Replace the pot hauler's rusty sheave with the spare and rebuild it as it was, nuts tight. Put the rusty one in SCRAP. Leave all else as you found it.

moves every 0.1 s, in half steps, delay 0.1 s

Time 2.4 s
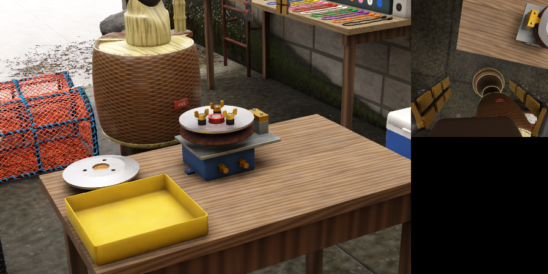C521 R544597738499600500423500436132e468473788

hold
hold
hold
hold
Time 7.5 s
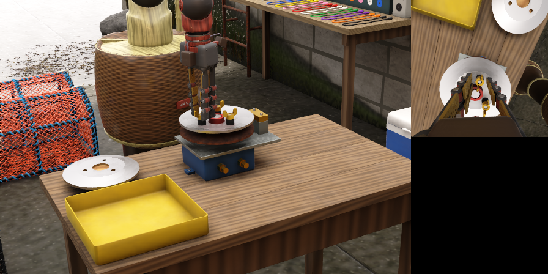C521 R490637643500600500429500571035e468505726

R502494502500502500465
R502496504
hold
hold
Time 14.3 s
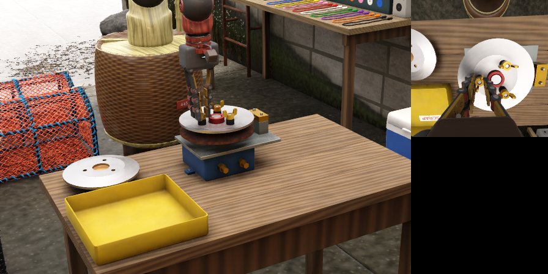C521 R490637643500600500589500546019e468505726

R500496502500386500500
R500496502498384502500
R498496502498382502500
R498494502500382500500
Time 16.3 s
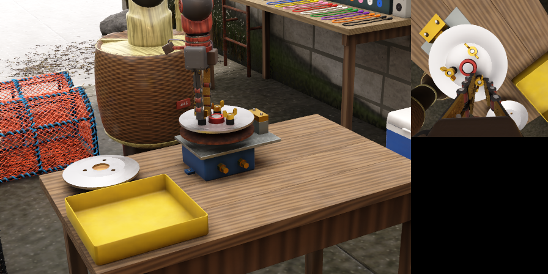C521 R490637643500600501496501400019e468506727

R500494502498384500500
R500494502498384500500
R500494502498384500500
R500494502498384500532
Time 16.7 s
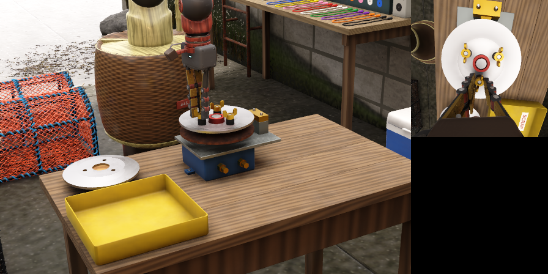C521 R490637643500600501572500430019e468506727

R500494502498384500500
R500496502498392500500
R500496502498430500500
R500496504500480500500
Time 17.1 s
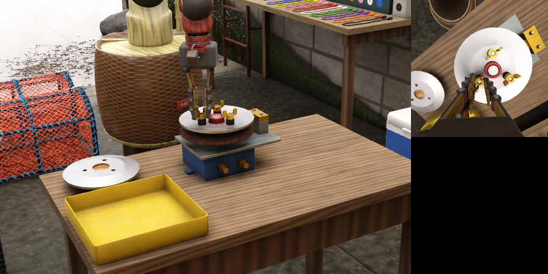C521 R490636643500600500600500502024e468506727

R501496506500542500500
R502498504500590500500
R500498504500612500500
R500496504500616500500
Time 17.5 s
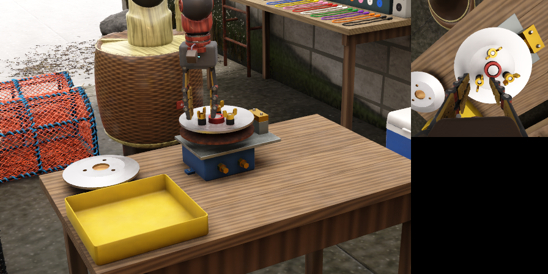C521 R490637643500600501594500465051e468506727

R500496504500616500500
R500496504500616500500
R500496502500616500500
R500496502500616500500
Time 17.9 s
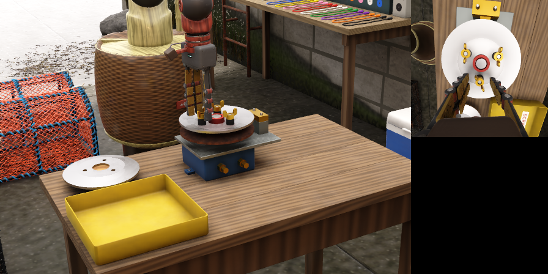C521 R490636643500600500536500407051e468506727

R500496504500616500500
R500496504500616500500
R502496502500616500500
R502498502500616500500
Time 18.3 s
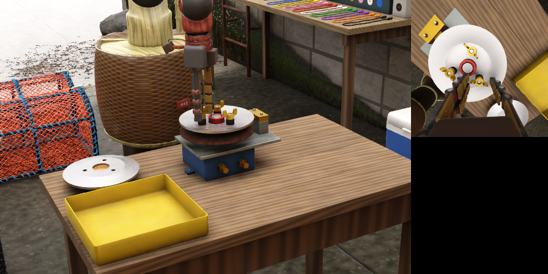C521 R490636643500600500454500411051e468506727

R500498504500614498500
R500496504500614498500
R500494504500616500500
R500496502500616500500
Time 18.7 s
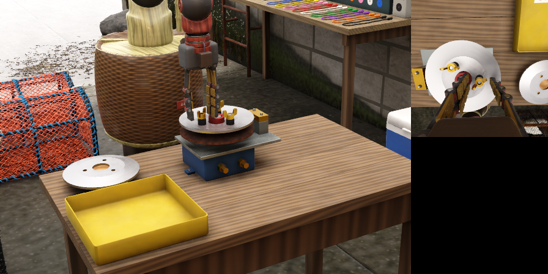C521 R490636643501600500403501475051e468506727

R500496502500616500500
R500496502500616500500
R500496504500616500500
R500496504500616498500
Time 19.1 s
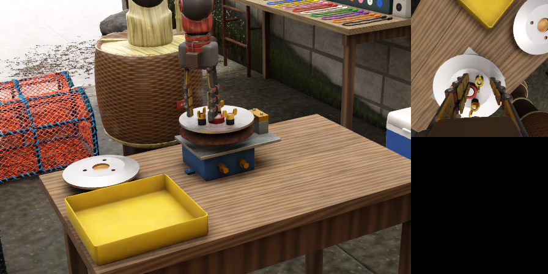C521 R490636643500600500417500556051e468506727

R500496504500614498500
R500496502500614500500
R502496502500616500500
R502496502500616500500
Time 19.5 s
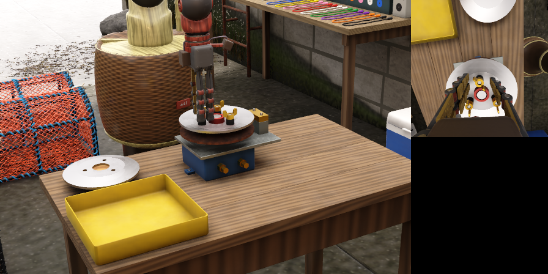C521 R490636643500600500486500599051e468506727

R500496504500616500500
R500496504500616500460
R500496504500616500460
R502496502500608500460
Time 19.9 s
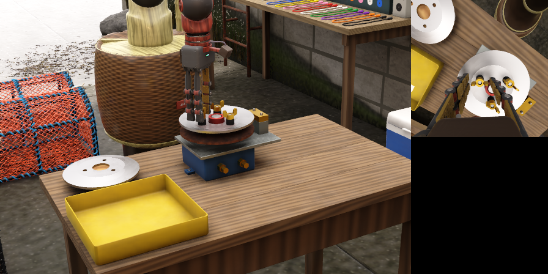C521 R490636643500600501565500576051e468506727

R502496502500568500500
R500496502498526500460
R500496504498504500460
R500496504500500500466
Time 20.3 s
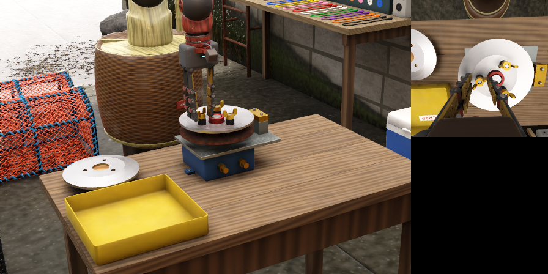C521 R490636643500600500590500543031e468506727

hold
hold
hold
hold
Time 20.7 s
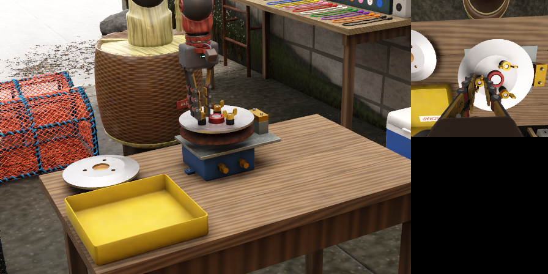C521 R490637643500600501590500543019e468506727

hold
R500496502498452500500
R500496502498406500500
R500496502498384502500
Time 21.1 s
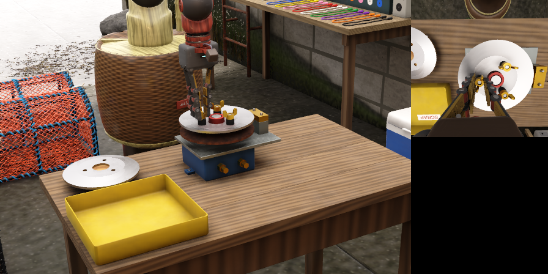C521 R490637643500600501578499562019e468506727

R500496502498384502500
R500496502498384500500
R500496502500384500500
R500496502498384500500
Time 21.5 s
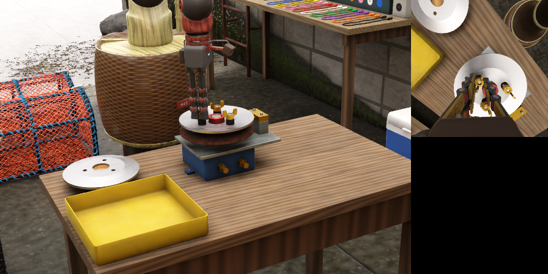C521 R490637643500600500506500600019e468506727

R500496502498384500500
R500496502498384500500
R500496502498384500500
R500496502498384502500
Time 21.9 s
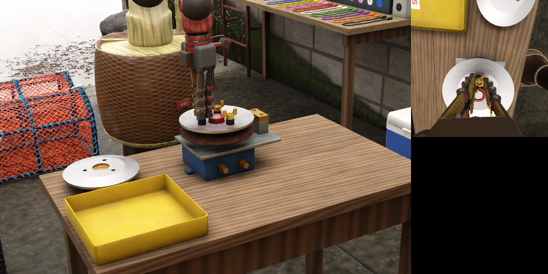C521 R490636643500600500430500571019e468506727

R500496504498384502500
R500496504500384500500
R500496504500384500500
R500496504500384502500
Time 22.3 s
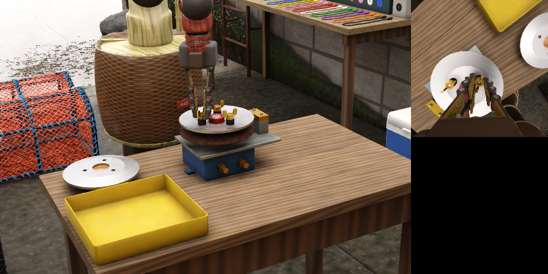C521 R490636643501600500400501495019e468506728

R500496504500384502500
R500496504500384500500
R498496504500384500500
R498496504498384502500
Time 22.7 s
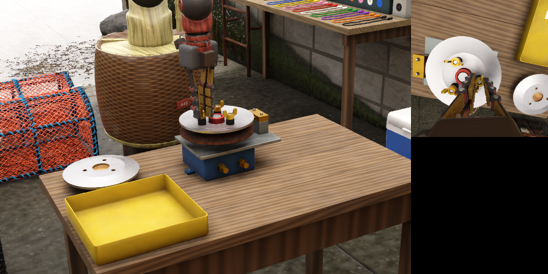C521 R490636643501600501437501422019e468506727

R498496504498384502500
R498496504500384502500
R498496502500384502500
R498496502498384500500
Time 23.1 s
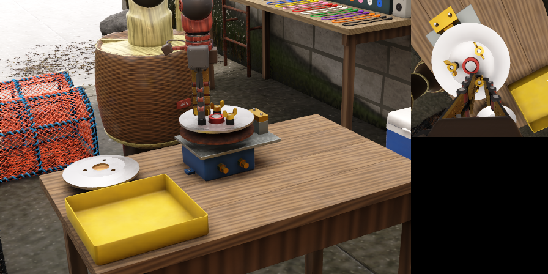C521 R490636643500600501516501401019e468506727

R498496502498382500500
R498496502498382502500
R498496502498384502532
R498496502498384502500
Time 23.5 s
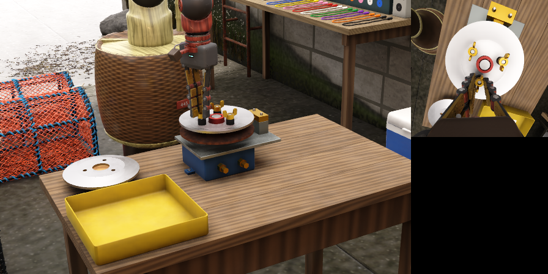C521 R490636643500600501585500447019e468506727

R498496502498392502500
R498496502498430500500
R498496502500480500500
R500496502500542500500
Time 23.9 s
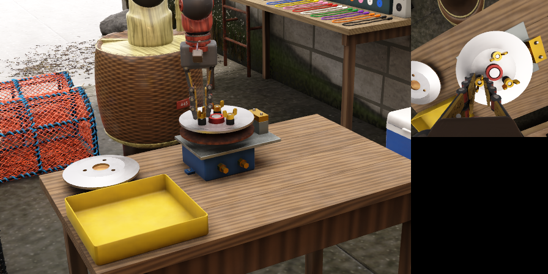C521 R490636643501600501600499506024e467506727

R502496502500590500500
R502496504500612500500
R502496504500616500500
R500496504500616500500
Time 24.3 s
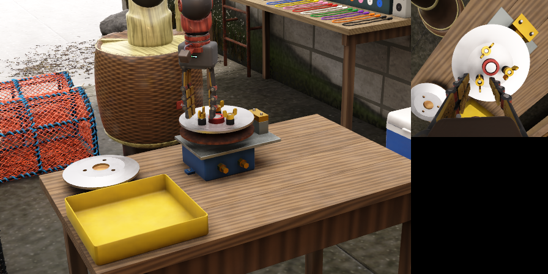C521 R490636643501600501584500446051e467506728

R500496502500616500500
R500496502500616500500
R502496502500616500500
R502496504500616500500
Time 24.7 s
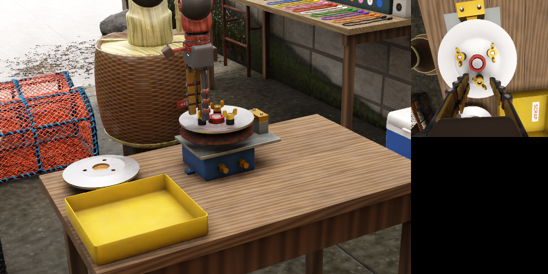C521 R490636643501600500515500401051e468506728

R500496502500616500500
R500496502500616500500
R500496502500616500500
R500496504500614500500
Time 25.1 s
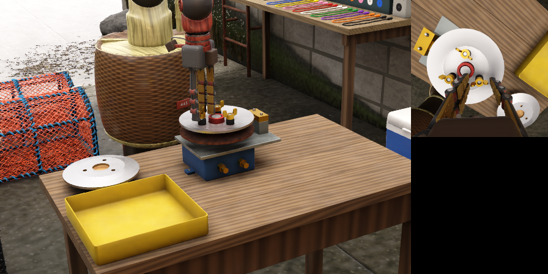C521 R490636643500600500436500423051e468506728

R500496504500614498500
R500496504500616498500
R500494502500616500500
R500494502500616500500
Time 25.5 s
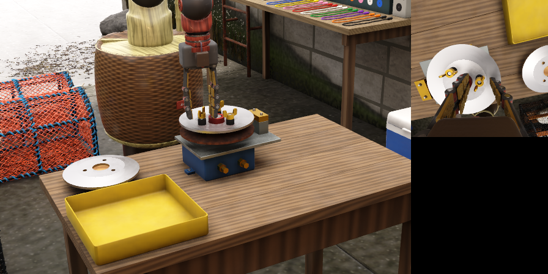C521 R490636643500600500400500496051e468506728

R502496502500616500500
R500498504500616498500
R500496504500614500500
R500496504500616500500
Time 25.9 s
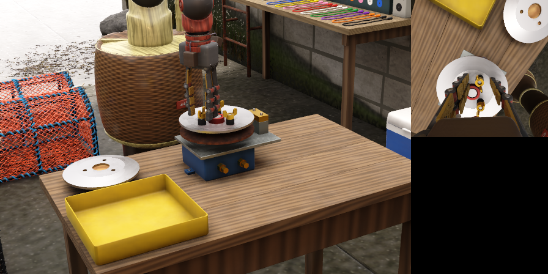C521 R490636643500600500431500572051e468506728

R502496502500616500500
R500496504500616500500
R500496504500616500500
R500496504500616500500
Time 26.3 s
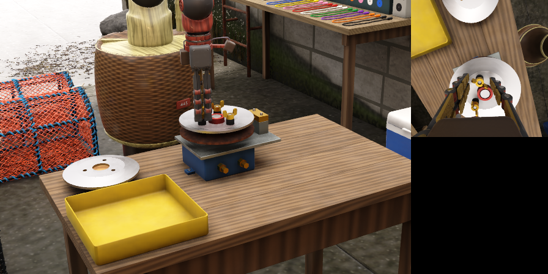C521 R490636643500600500508500600051e468506728

R500496502498614500460
R500496502498614500460
R502496504500608498460
R502496504500570498500
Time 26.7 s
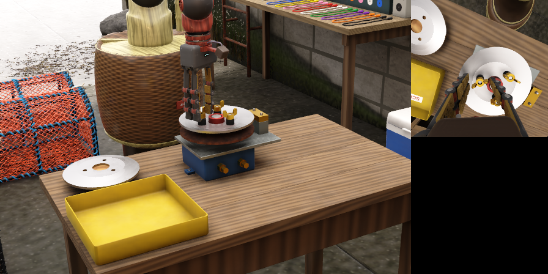C521 R490636643500600500579500561051e468506728

R500496502500526500500
R500496502500504500460
R500496502500500500460
R500496504
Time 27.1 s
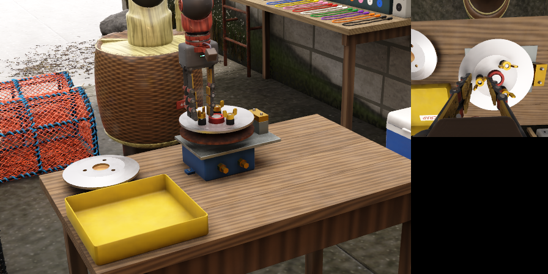C521 R490636643500600500590500543029e467506728

hold
hold
hold
R500496504498452502500
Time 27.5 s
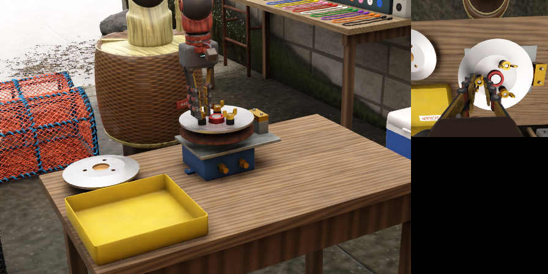C521 R490636643500600501590499543019e468506728

R500496504498406502500
R500496504500386502500
R498496504500384502500
R498496504500382500500
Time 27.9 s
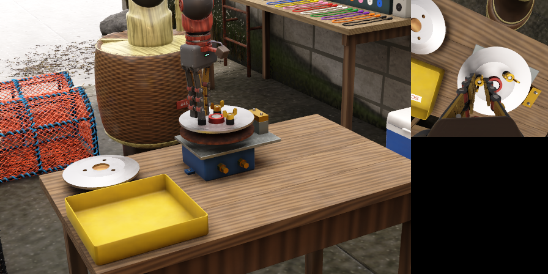C521 R490636643500600500547500588019e468506728

R498496502500384500500
R498496502498384502500
R498496502498384500500
R500496502498384500500
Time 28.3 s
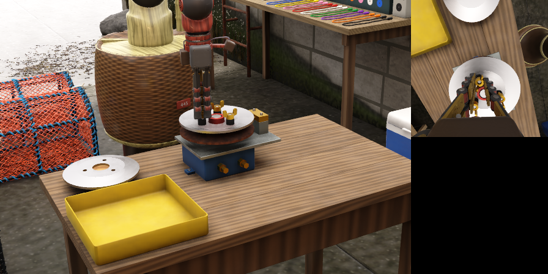C521 R490636643500600500465500594018e468506728

R500496502498384502500
R500496502498384502500
R500496502498384500500
R500496502500384500500
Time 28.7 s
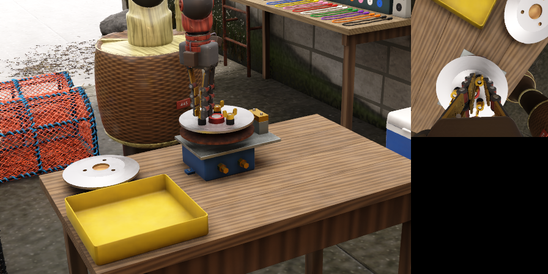C521 R490636643500600500407500536018e468506728

R500496502498384500500
R500496502498384500500
R500496502500384500500
R500496502500384500500
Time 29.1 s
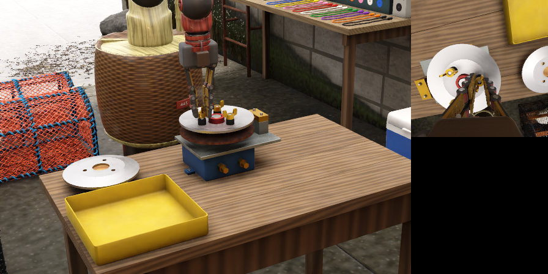C521 R490636643500600500411501454018e467506728

R500496502498384500500
R500496502498384500500
R500496502498384500500
R500496502498384500500
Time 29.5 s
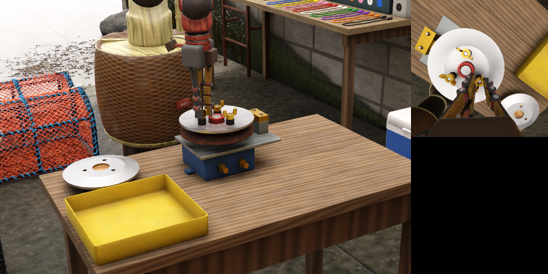C521 R490636643501600501475501403018e467506728

R500496504498384500500
R500496504498384500500
R500496504498384500500
R500496504498384500500
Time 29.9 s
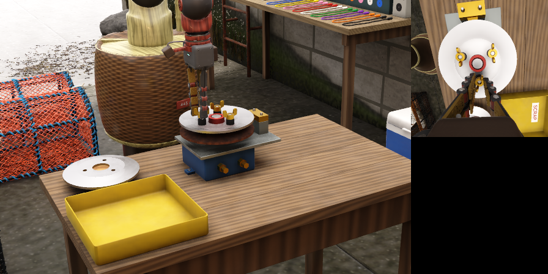C521 R490636643500600501555500417018e467506728

R500496504498384500532
R500496504498384500500
R500496504498390500500
R500496504498430500500
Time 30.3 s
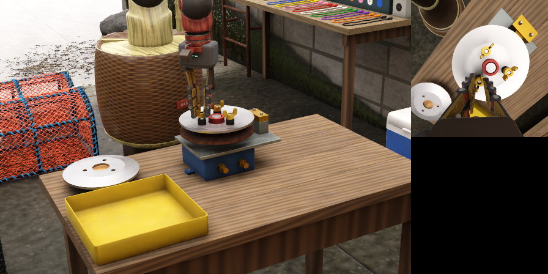C521 R490636643500600501599500485018e468506728

R500496504498480500500
R500496502500540500500
R500496502500584500500
R500496502500604500500
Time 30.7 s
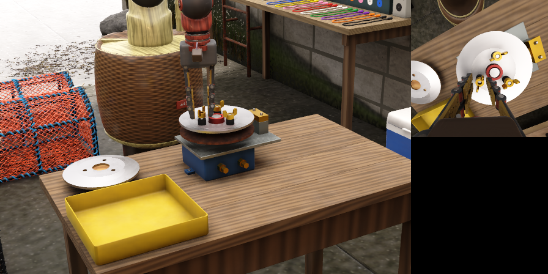C521 R490636643500600501599500486042e467506728

R502496504500608500500
R502496504500608500500
R500496502500608500500
R500496502500608500500
